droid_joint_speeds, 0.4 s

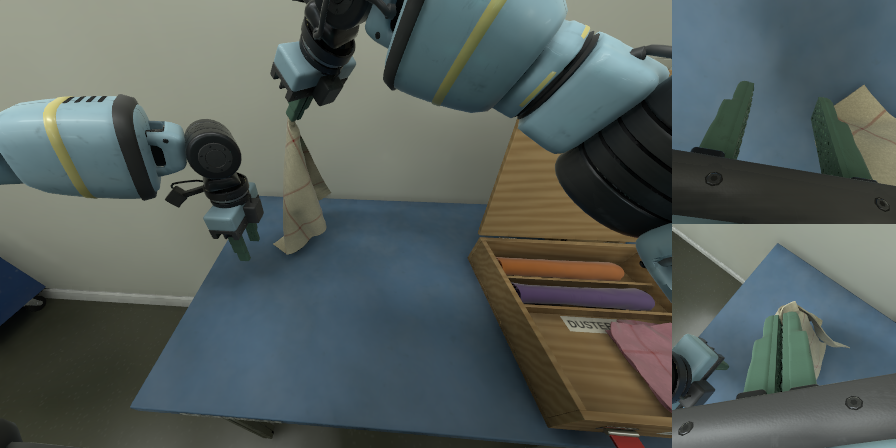R joints 136 1 -77 61 -93 69 13, 637 118 327, 46 50 -74, 76 -64 5, 2. L joints 143 41 -115 103 106 -78 -33, 511 216 100, 0 0 -100, 100 1 0, 45. Torso joints 378. Base. Head 5 42. Camera 208 7 447, 74 6 -67, 9 -100 0

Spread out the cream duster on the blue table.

[-0.06, 0.02, -0.12, 0.13, -0.09, -0.01, -0.27, 1.00, 0.00, 0.00, 0.00, 0.00, 0.00, 0.00, 0.00, 0.59, 0.000, 0.000, 0.000, 0.000, 0.00, 0.00]
